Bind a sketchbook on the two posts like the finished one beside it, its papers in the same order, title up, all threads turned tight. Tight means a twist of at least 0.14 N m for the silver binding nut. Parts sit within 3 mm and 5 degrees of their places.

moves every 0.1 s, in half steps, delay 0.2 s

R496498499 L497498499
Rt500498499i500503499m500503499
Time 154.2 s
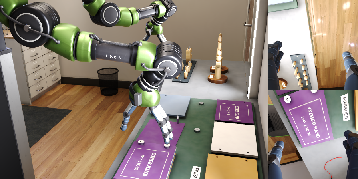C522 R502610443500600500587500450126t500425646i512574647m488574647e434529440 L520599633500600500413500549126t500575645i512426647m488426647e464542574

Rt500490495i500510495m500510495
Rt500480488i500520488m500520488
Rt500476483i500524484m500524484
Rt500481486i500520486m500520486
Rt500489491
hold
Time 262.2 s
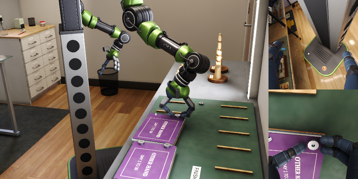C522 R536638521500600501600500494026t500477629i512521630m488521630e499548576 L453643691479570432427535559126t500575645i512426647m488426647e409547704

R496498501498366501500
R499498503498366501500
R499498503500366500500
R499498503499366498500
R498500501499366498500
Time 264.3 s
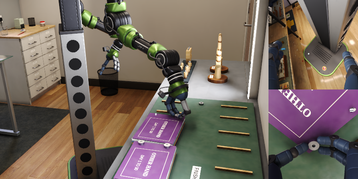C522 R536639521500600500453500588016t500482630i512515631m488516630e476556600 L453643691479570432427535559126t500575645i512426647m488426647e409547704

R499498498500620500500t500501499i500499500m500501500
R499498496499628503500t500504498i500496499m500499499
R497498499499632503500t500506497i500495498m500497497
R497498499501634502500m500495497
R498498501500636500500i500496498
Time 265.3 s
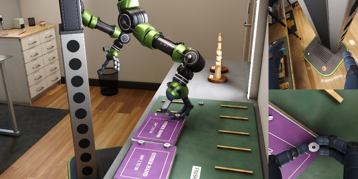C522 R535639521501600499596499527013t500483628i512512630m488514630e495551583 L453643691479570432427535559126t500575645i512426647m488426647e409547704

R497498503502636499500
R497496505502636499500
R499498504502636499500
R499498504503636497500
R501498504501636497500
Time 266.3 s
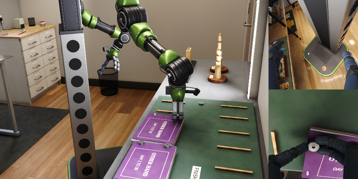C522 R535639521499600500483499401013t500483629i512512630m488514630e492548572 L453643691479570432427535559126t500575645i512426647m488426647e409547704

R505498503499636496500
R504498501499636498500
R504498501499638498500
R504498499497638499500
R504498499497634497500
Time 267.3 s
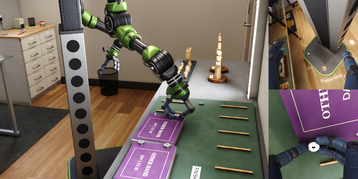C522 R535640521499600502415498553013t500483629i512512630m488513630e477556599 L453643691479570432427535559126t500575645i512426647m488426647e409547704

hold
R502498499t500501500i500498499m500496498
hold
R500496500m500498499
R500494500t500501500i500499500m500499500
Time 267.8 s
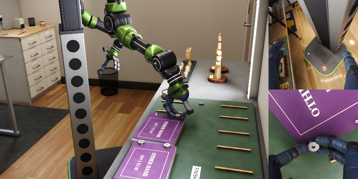C522 R536639521500600501430500572013t500482629i512512630m488513630e476556600 L453643691479570432427535559126t500575645i512426647m488426647e409547704

R500492500500488500500t500499499i500501500m500501500
R499492503500460500500t500498499i500503499m500502499
R499494503500430500500t500496499i500504499m500504499
R499496503500404500500t500495500i500508500m500506500
R501498502499386498500t500497500
R502498499499374498500
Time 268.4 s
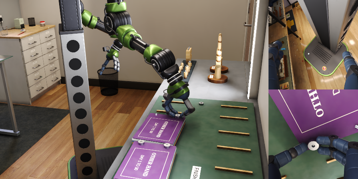C522 R536639521500600501418499557018t500480629i512515630m488516630e477556600 L453643691479570432427535559126t500575645i512426647m488426647e409547704

R502498499499366496500t500500501i500502500m500502500
R501498497499364498500
R500498500501364497500
R498498501502366499500
R497498503500366500500
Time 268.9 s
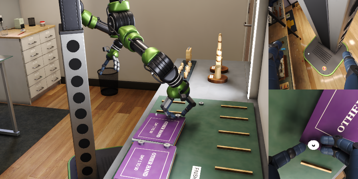C522 R536639521500600500405500469027t500477629i512522631m488521630e482555588 L453643691479570432427535559126t500575645i512426647m488426647e409547704

R497498503500366500500
R499498503500366500500
R499496503501366502500
R499496503501366502500
R499496503501366502500
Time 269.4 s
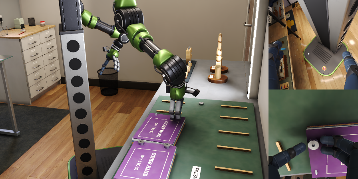C522 R536639521501600500476500403027t500477630i512522631m488521630e491549573 L453643691479570432427535559126t500575645i512426647m488426647e409547704

R499498503500366500500
R498498501500366500500
R497498503500366500500
R496498501500366500500
R497498503498366501500
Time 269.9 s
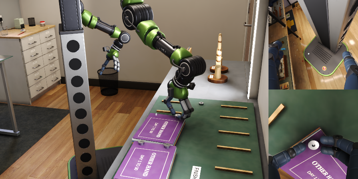C522 R536639521501600500569499428027t500477630i512522631m488521630e500546570 L453643691479570432427535559126t500575645i512426647m488426647e409547704

R498498501498366501500
R499498503498366501500
R498498501498366501500
R498498501498366501500
R498498501497366499500
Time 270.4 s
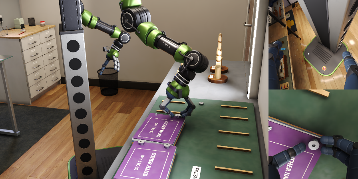C522 R536639521501600501598499520027t500477630i512522631m488521630e496550581 L453643691479570432427535559126t500575645i512426647m488426647e409547704

R499498503497366499500
R499498503499366498500
R499498503499366498500
R498500501499372498500
R498500501497384497500
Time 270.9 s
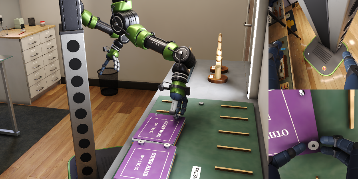C522 R536638521500600501535499594027t500477630i512522631m488521630e484555594 L453643691479570432427535559126t500575645i512426647m488426647e409547704

R500498500497398497500
R499498498497426497500
R497498499497458499500
hold
hold
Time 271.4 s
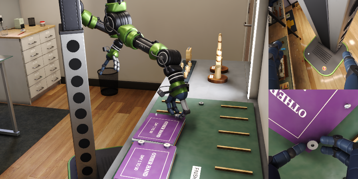C522 R536638521500600501454499589027t500477630i512522631m488521630e476556601 L453643691479570432427535559126t500575645i512426647m488426647e409547704

hold
R500502500t500502500i500498500m500499500
Rt500505500i500495500m500495500
R502502499t500505500
R502500499501506502500t500505500i500495500m500495500
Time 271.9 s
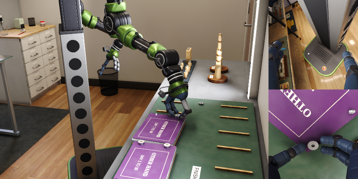C522 R536639521500600500448500585026t500478630i512521631m488521630e476556601 L453643691479570432427535559126t500575645i512426647m488426647e409547704

R500500500501532502500t500505500i500495500m500495500
R500500500501564502500t500501500i500495500m500495500
R498500501500588500500t500499500i500500499m500495500
R497500499500606500500t500502498i500499499m500500499
R497498499498620501500t500506497i500499499m500499499
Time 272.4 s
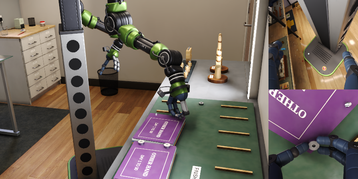C522 R536639521499600501469499595014t500483630i512514631m488514631e477556600 L453643691479570432427535559126t500575645i512426647m488426647e409547704

R497498497498630501500t500507497i500497499m500499498
R499498498498634501500m500497498
R497498499498634501500m500496498
R498498501499634503500t500505497i500496498m500495497
R498498501501634502500
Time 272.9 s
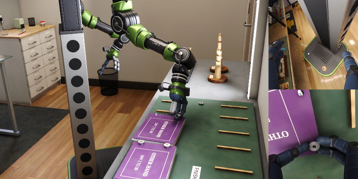C522 R536639521501600501556499583014t500484629i512515630m488516631e485555593 L453643691479570432427535559126t500575645i512426647m488426647e409547704

R498498501501636502500i500495498
R498496501500636500500t500505498
R498496501500636500500
R499496503502634499500
R499496503502634499500
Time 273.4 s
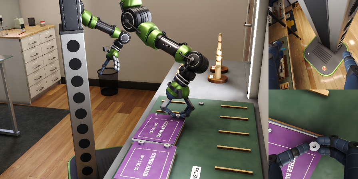C522 R536639521500600499600500497014t500484629i512515630m488516630e498550580 L453643691479570432427535559126t500575645i512426647m488426647e409547704

R499496503502634499500
R499498504501636497500
R499498504501636497500
R501498504501636497500
R501498504501636497500
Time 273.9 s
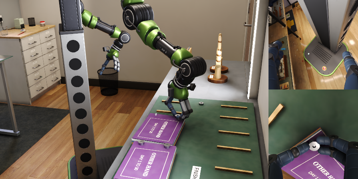C522 R536639521499600499551500414013t500484629i512515630m488516630e500545570 L453643691479570432427535559126t500575645i512426647m488426647e409547704

R501496504501636497500
R503496503499636496500
R503496501499638496500
R504498501499638496500
R504498501499638496500
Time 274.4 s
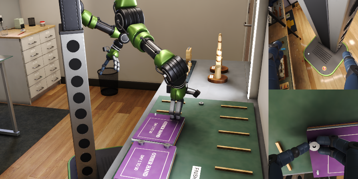C522 R536639521498600500455499411013t500485629i512515631m488516630e491550574 L453643691479570432427535559126t500575645i512426647m488426647e409548704

R504496501499636496500
R504496501499636496500
R504496499497636497500
R502496499497634497500
R502496499497622497500
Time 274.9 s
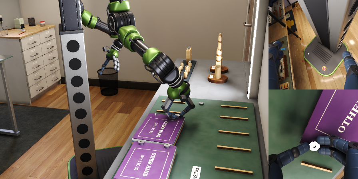C522 R536639521498600501400498491013t500485629i512515631m488516630e481555589 L453643691479570432427535559126t500575645i512426647m488426647e409547704

R502496499497610497500
R503496497497590497500
R505496496495556497500
hold
R504496499497508499500
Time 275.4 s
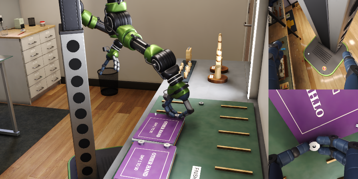C522 R536639521499600502426498567013t500485629i512515631m488516630e477556599 L453643691479570432427535559126t500575645i512426647m488426647e409547704

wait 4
Rt500504498i500494496
R500494500
hold
hold
hold
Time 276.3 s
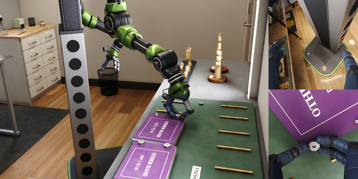C522 R537639521500600501431499572013t500484630i512514630m488516630e477556600 L453643691479570432427535559126t500575645i512426647m488426647e409547704

R499492503t500504498i500496497m500495498
R499490503500494500500t500502499i500498499m500498499
R499492503500466500500t500499500i500501500m500501500
R499494503500434500500t500498500i500502500m500502500
R499498503500408500500t500496500i500504500m500504500
R501498502499388498500t500495500i500505500m500505500
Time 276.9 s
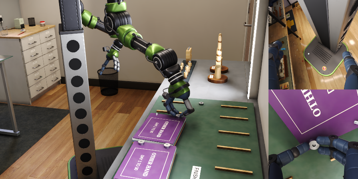C522 R537638521500600501427499568013t500484630i512514630m488515630e477556600 L453643691479570432427535559126t500575645i512426647m488426647e409547704

R502498499499374498500t500494500i500505500
R501498497499366498500t500496500m500503500
R502498499501366497500t500498500
R500498500501366497500
R500498500502366499500i500501500
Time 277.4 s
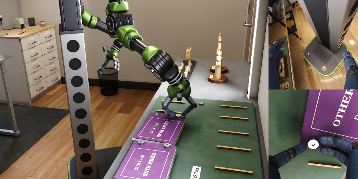C522 R537638521499600500400499493026t500477630i512520630m488521630e480555592 L453643691479570432427535559126t500575645i512426647m488426647e409547704

R498498501502364499500
R499498503502364499500
R497498503500366500500
R499498503501366502500
R499496503501366502500
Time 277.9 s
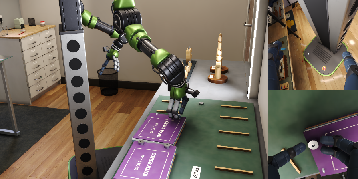C522 R537638521501600500453500412027t500477630i512521630m488522631e489550576 L453643691479570432427535559126t500575645i512426647m488426647e409547704

R499496503501366502500
R499496503500366500500
R499498503500366500500
R499498503500366500500
R498498501501366502500
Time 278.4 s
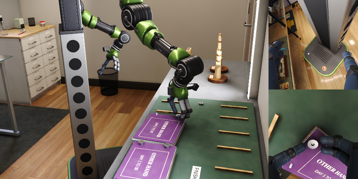C522 R537638521500600500550500413027t500477630i512521630m488522631e499545569 L453643691479570432427535559126t500575645i512426647m488426647e409547704

R498498501501366502500
R498498501500366500500
R497498503500366500500
R497498503498366501500
R498498501498366501500
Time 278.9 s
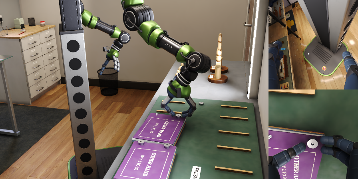C522 R537638521501600501600499496027t500477630i512522630m488522631e499548577 L453643691479570432427535559126t500575645i512426647m488426647e409547704

R499498503497366499500
R498498501499366498500
R499498503499366498500
R498498501499366498500
R499498503497370499500
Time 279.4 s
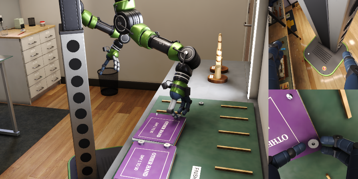C522 R537638521500600501556499583027t500477630i512522630m488522631e487554591 L453643691479570432427535559126t500575645i512426647m488426647e409547704

R498498501499382498500
R500500500499394498500
R499498498497420497500
R499498498497452497500
hold
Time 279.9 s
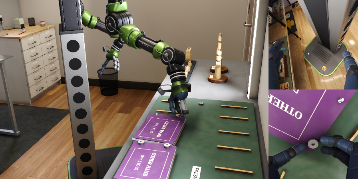C522 R537638521499600502467498594027t500477630i512522630m488522631e478556599 L453643691479570432427535559126t500575645i512426647m488426647e409547704

hold
hold
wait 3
R498502501
hold
hold
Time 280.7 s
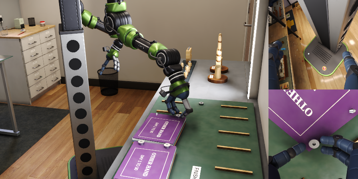C522 R537638521500600500448500586027t500477630i512522630m488522631e477556600 L453643691479570432427535559126t500575645i512426647m488426647e409547704

hold
R499502503t500505500i500496500m500496500
R499506503501498502500i500495500m500495500
R499506503t500505500m500495500
R500504500500504500500t500505500i500495500m500495500
R498502501500532500500t500505500i500495500m500495500
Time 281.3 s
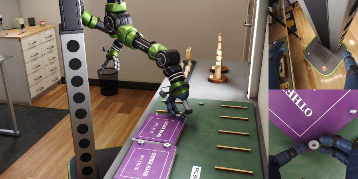C522 R537639521500600500448500585021t500480630i512519630m488519631e477556600 L453643691479570432427535559126t500575645i512426647m488426647e409547704

R498500501500562500500t500500499i500495500m500495500
R498500501500588500500t500501499i500500499m500500499
R498500501498606501500t500504498i500499499m500499499
R497498499498620501500t500508496i500499498m500498498
R497498499498630501500i500498499
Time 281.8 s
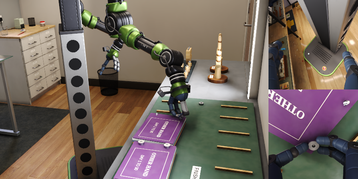C522 R537639521500600501474499597015t500482630i512514631m488514631e478556599 L453643691479570432427535559126t500575645i512426647m488426647e409547704

R497498499498634501500i500497499
R498498501498634501500t500505498i500497499
R498496501499634503500m500495498
R498498501501636502500
R498498501501636502500t500505497
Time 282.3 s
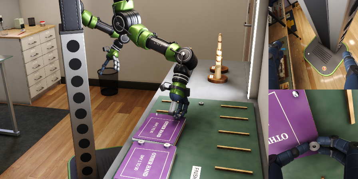C522 R536639521500600500563499578014t500485629i512515630m488516630e488554590 L453643691479570432427535559126t500575645i512426647m488426647e409547704

R498498501500636500500i500496498
R499496503500634500500
R499496503500634500500
R499496503502634499500
R499498503502636499500
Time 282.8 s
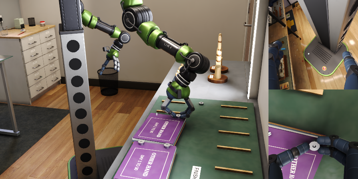C522 R536639521500600499599500488014t500485629i512515630m488516631e499548577 L453643691479570432427535559126t500575645i512426647m488426647e409547704

R499498503501636497500
R499496503501636497500
R501496502501636497500
R501496502501636497500
R503498501499636498500
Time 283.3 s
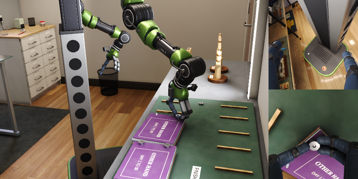C522 R536639522499600499543500410014t500485629i512515630m488515631e499546569 L453643691479570432427535559126t500575645i512426647m488426647e409547704

R503498501499636498500
R503496501499638496500
R503496501499638496500
R504496501499638496500
R504496499497636497500
